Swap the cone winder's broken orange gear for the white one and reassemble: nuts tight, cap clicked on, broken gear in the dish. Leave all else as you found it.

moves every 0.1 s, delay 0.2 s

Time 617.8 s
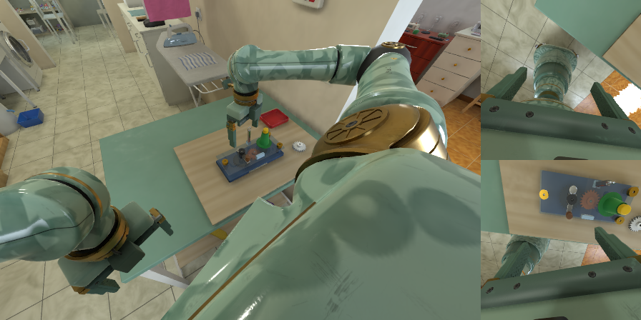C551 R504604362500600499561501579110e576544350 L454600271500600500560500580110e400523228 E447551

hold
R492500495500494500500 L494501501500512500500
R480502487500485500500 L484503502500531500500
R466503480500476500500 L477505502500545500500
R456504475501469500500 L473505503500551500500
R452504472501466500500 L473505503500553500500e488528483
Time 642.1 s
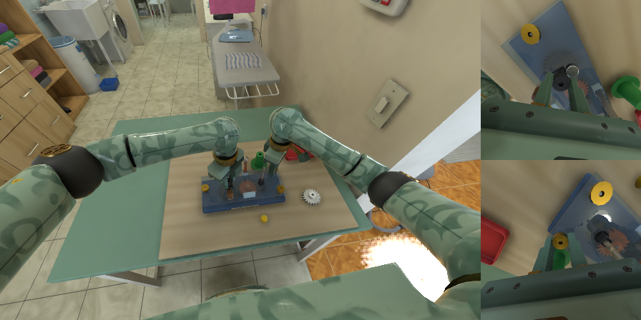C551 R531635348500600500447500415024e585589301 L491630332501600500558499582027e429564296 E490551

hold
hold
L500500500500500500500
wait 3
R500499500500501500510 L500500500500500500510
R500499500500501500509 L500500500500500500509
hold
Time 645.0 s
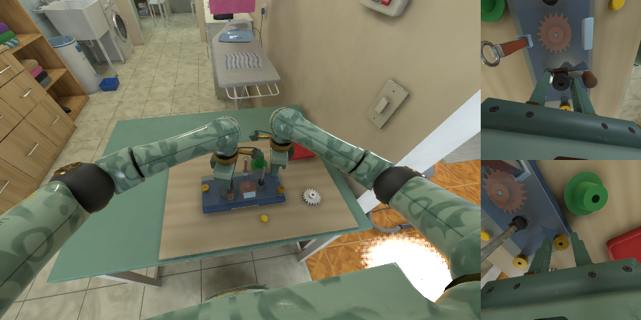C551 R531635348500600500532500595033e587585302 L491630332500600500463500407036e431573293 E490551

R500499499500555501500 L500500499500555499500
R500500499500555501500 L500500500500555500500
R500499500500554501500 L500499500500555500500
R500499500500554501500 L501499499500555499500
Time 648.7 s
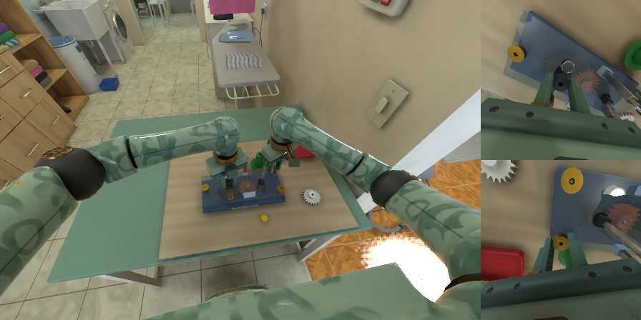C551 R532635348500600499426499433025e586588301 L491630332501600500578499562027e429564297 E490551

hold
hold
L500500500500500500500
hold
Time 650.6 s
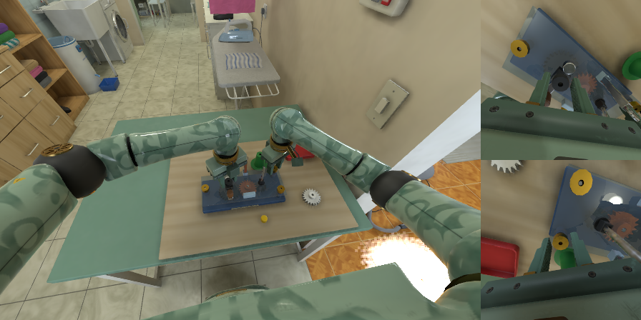C551 R531635348500600500411500455034e586588301 L491629332500600500592500539036e430565296 E490551

R500499499500555500500 L500500499500554500500
R500499499500555501500 L500499500500555500500
R500500499500555501500e501500500 L500499500500555499500
R500500500500555500500 L500500499499555499500
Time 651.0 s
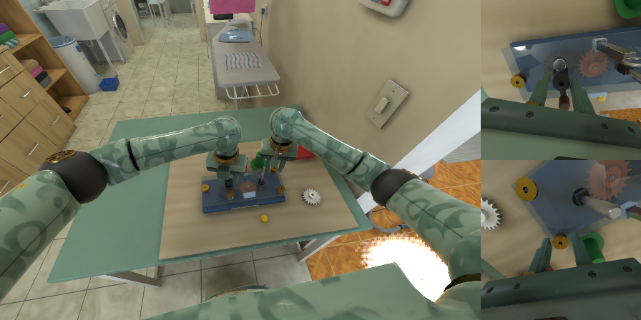C551 R531635348500600500405500532034e587587301 L491629332500600500593500462036e430568295 E490551

R500500500500555500500 L500500499499555500500
R501499500500555500500 L500500499500555500500
R501499499500555501500 L501500499500555499500
R500499499500555501500e500500500 L500500499500555499500
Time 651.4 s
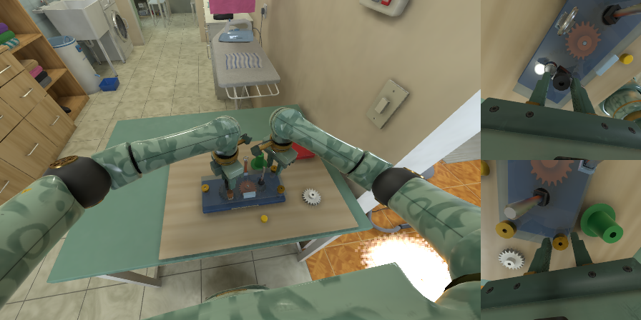C551 R532635348500600500456500590034e587586302 L491629332500600500538500407036e430570294 E490551

R499500499500555501500 L500499500500555499500
R499500500500554500500 L500500499500554499500
R500499500500555500500 L500500499500555500500
R500499500500555501500 L500500500500555500500
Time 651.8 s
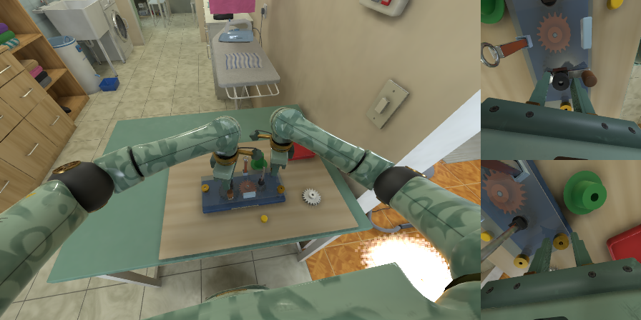C551 R531635348500600500534500594034e588585302 L491629332500600500461500408036e431572293 E490551

R500499499500555501500e501499500 L501499500500555499500
R500500499500555501500 L501500499500555499500
R500500499500555501500 L500500499500555499500
R500499500500554501500 L500500499500554499500
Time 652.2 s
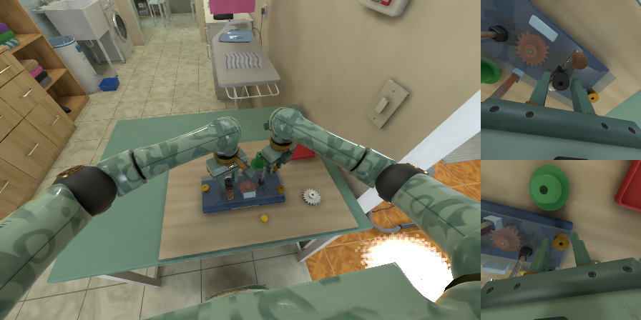C551 R531635348500600500591500542034e588585303 L491629332500600500407500463036e431575292 E490551

R500499500500539500500 L500499499500539499500
R500500499500518500500 L500499499500518500500
R500500499
L501500500500500500500
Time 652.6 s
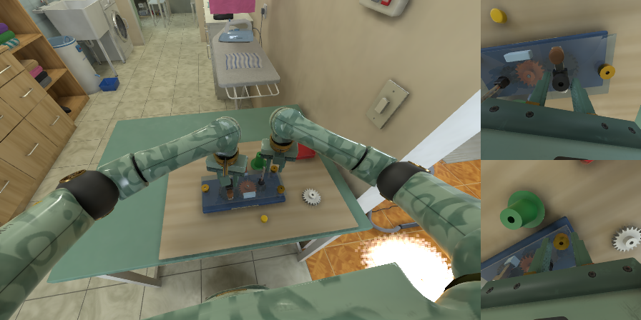C551 R531635348501600500598499479034e588583303 L491629331500600500404500526036e431576292 E490551

hold
R500499500500500500466 L500500499500500500464
hold
hold
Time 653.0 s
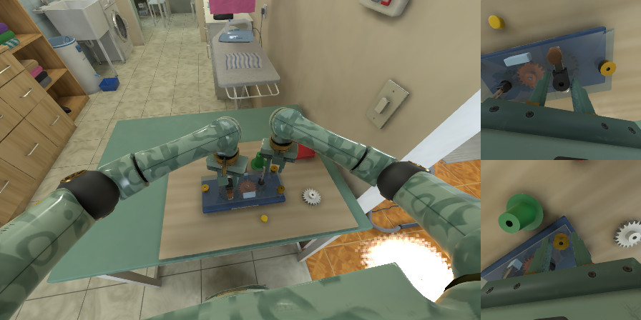C551 R531635348500600500598500479028e589583303 L492629332500600500404500527031e432576292 E490551

hold
R500499499500499500500 L500499499500499500500
R500499499500484500500 L500499499500484500500
R500499499500463500500e498504498 L500499499500463500500
R500499499500449500500 L501499499500449501500
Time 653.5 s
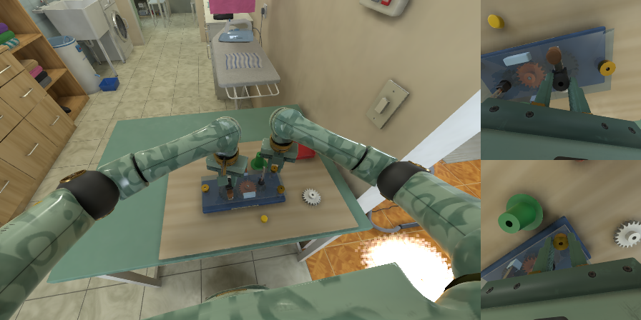C551 R532635348500600500599500487024e589583303 L491629332500600500402500519026e431576292 E490551

R500499499500445499500 L501499499500445501500
R500499499500445499500 L501499499501445501500e500498501
R500499499500445499500 L500499499500445501500
R500499500500445499500 L501499500500445501500
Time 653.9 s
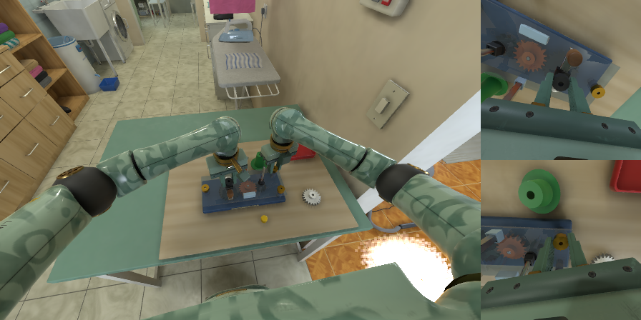C551 R532635348500600500581500558024e588585302 L492629332500600500415501447026e431574292 E490551

R500499500500445499500e497504498 L501499500500445502500
R500499500501445499500 L501499500500445502500
R500499500501445499500 L501499500500445501500
R500499500501445499500 L500499500500445501500
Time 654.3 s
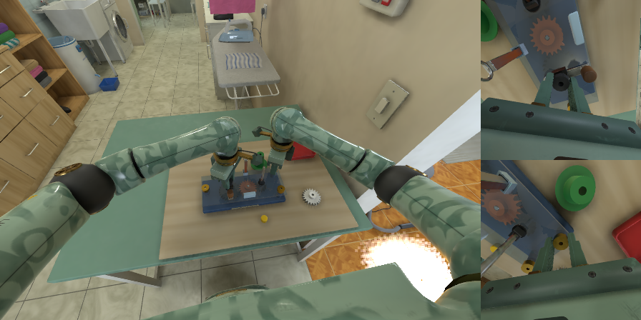C551 R532635348500600500525500597024e588585302 L492629332500600501469501405026e431573293 E490551

R500499500501445499500 L500499500500445501500
R500499500501445499500e498504498 L500499500500445501500
R500499500501445500500 L500498500500445501500
R500499500500445500500 L500498500500445501500
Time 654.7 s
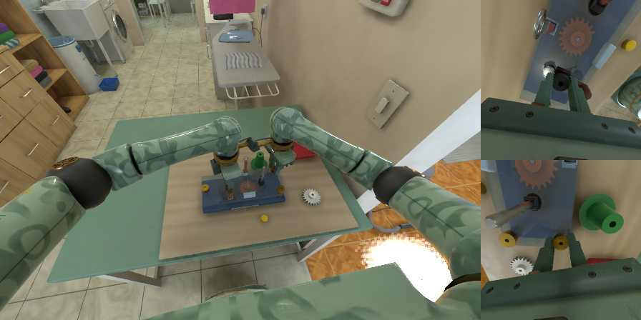C551 R532635348500600500441500580024e587587302 L492629332500600500554500416026e430569294 E490551

R500499500500445500500 L500498501500445501500
R500499500500445500500 L500498501500445501500
R500499500501445499500e498503498 L500498501500445501500e500495502
R500499500501445499500 L500498501500445501500
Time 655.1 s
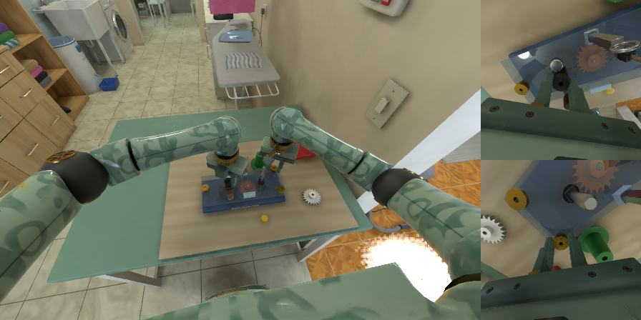C551 R532635348500600500401500514024e587587301 L491629332500600500598500480026e430566296 E490551

R500499500500445499500 L500498501500445501500
R500499500500445499500 L500498501501445501500
R500499500500446499500e497503498 L500498501501445501500
R500499500501461499500 L500498501500460501500
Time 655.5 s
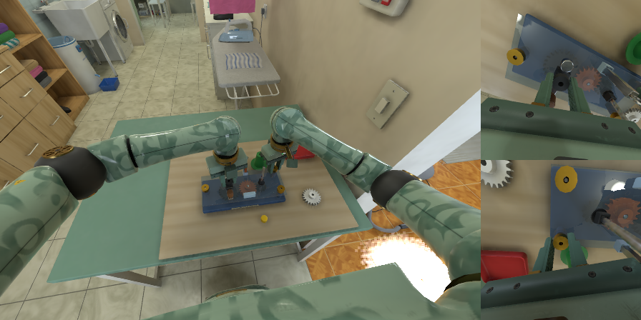C551 R532635348500600500421499439024e586588301 L492629332501600500583500556026e429564296 E490551

R500499500501482500500 L500498501500482501500
L500498501500496501500
hold
R500499500500500500500 L500500500500500500500
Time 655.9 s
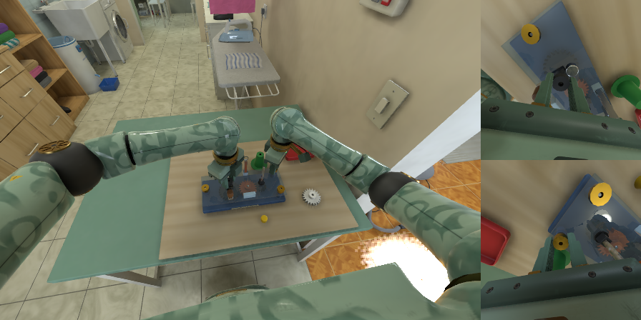C551 R532635348500600500446499416024e586589300 L492629331501600500558500581026e429562297 E490551

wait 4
L500500500500500500500
hold
hold
hold
R500499500500500500510 L500500500500500500510
R500499500500500500509
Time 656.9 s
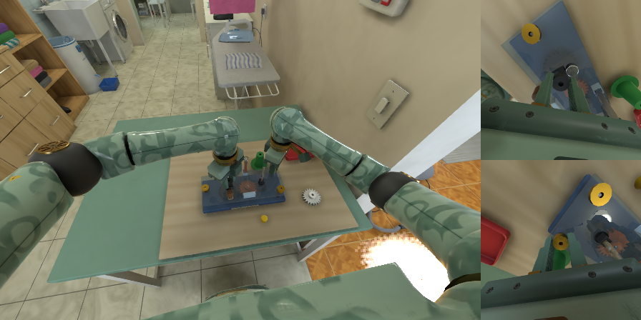C551 R532635348500600500447499416024e585589300 L491629331501600500558499582026e429562297 E490551

hold
hold
R500500499500508500500 L500499499500509501500
R500500499500528500500 L500498500500530501500
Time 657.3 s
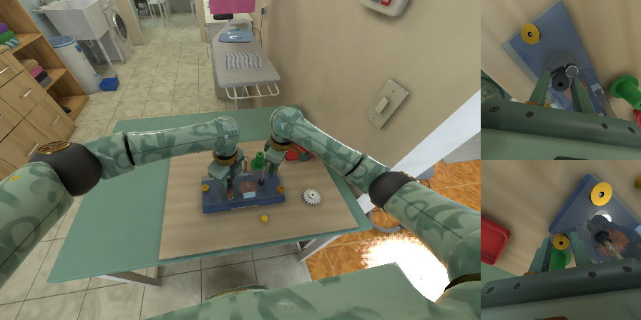C551 R532635348500600500447499416033e585589300 L491630332501600500558499582036e429562297 E490551

R500500500500546500500 L500498500500547501500
R500499500500554500500 L500499500499554500500
R500499499501555500500e501500500 L500500499499555500500
R500499499501555501500 L500500499500555499500
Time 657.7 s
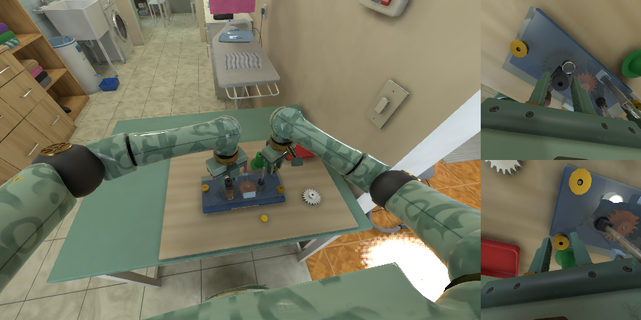C551 R532635348500600499415500448033e586588301 L491629332500600500588500547036e430563297 E490551

R500500499500555501500 L500499499500555499500
R500499500500555501500 L499499500500555500500
R500499500500555500500 L500500500500554500500
R500500500500555500500e499499500 L500500499500555499500
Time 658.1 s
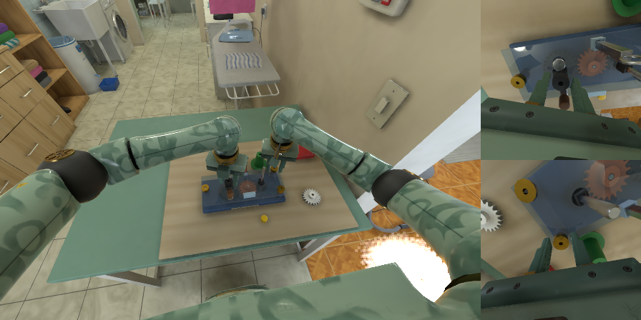C551 R532635348500600500403500524033e587587301 L491629332500600500595500470036e430566296 E490551

R500500499500555501500 L500500499500555499500
R500499499500555501500 L500500499500555500500
R500500499499555500500 L500500500500555500500
R500500500499555501500 L500500500500555500500
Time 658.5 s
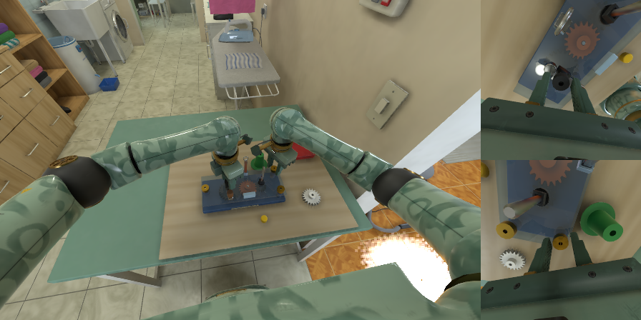C551 R532635348500600501458499591033e587586302 L491629332500600500536500407036e430570294 E490551

R500499500500555501500e500500501 L500500499500555499500
R500499500500554500500 L501499499500555499500
R500500499500554500500 L500499499500555499500
R500499500500555500500 L500500499500554500500
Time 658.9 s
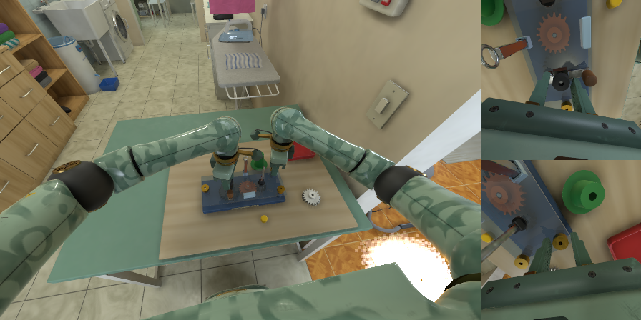C551 R532635348500600500535500594033e587586302 L491629332500600500459500409036e430572293 E490551

R500499499500555501500 L500500499500554500500
R500499499500555501500e501500500 L500499499500555499500
R500499499500555501500 L500499500500556499500
R500500500500555500500 L500500500500555499500
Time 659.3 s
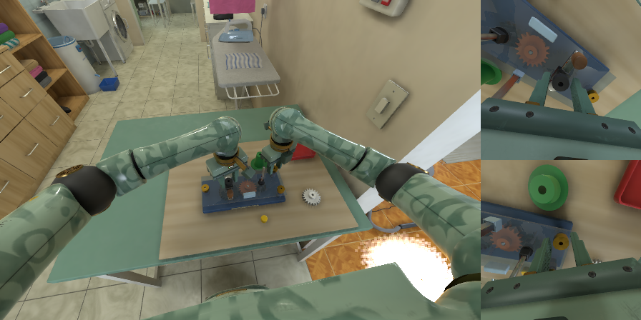C551 R532635348500600500591500540033e588584303 L491629331500600500406500465036e431574292 E490551

R500500500500547500500 L501500499500547500500
R500499500500526500500 L500500499500526500500
R500499499
R500500499500501500500
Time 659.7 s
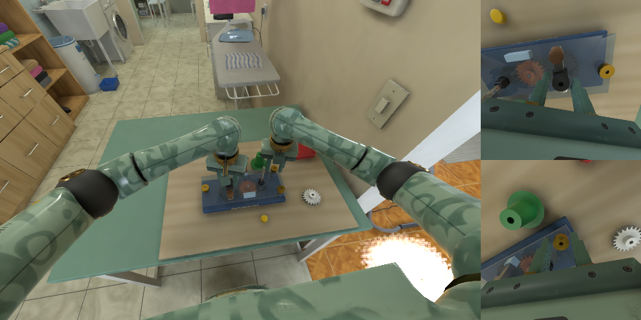C551 R532635348501600500598499481033e588583303 L492629331500600500403500525036e431575292 E490551

R500500499 L500499499500500500500
hold
R500499499500500500467 L501499500500500500464
L500500500
hold
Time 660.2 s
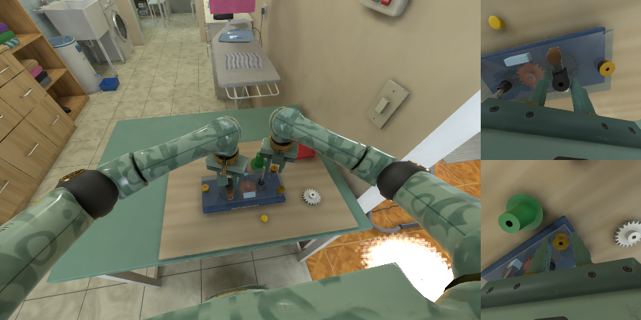C551 R532635348501600500598499478030e588583303 L491629331500600500404500527036e431575292 E490551

hold
R500499500500491500500 L501500499500492500500
R500499500500471500500 L501500499500471500500
R500499500500454500500e498504497 L501500500500454500500
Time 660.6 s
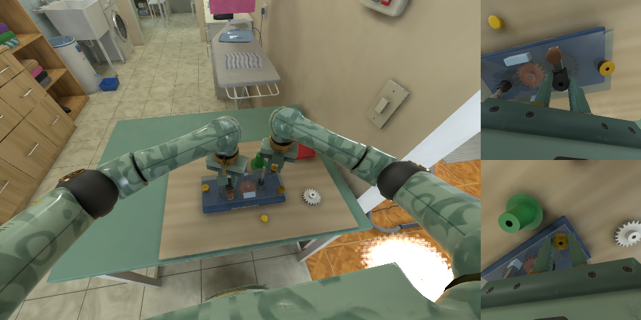C551 R532635348501600500598499479024e589583303 L491629332500600500404500526027e431575292 E490551

R500499500500446500500 L501499500500446501500e500498501
R499499500500445500500 L500499500500445501500
R499499500500445499500 L500499500501444501500
R499499500500445499500 L500499500500444502500
